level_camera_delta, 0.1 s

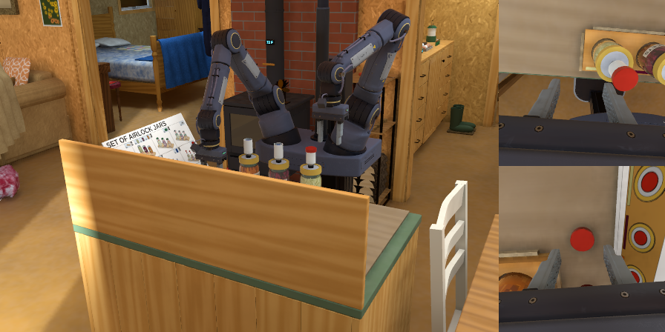R -161 714 1798, 0 100 1, -87 0 49, 55. L 250 531 1648, 0 100 0, -85 0 52, 55. Base. Camera 783, -1 35 94, 100 3 0

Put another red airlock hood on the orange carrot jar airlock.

R499516499499504500500 L538501481500500500500 B500500500
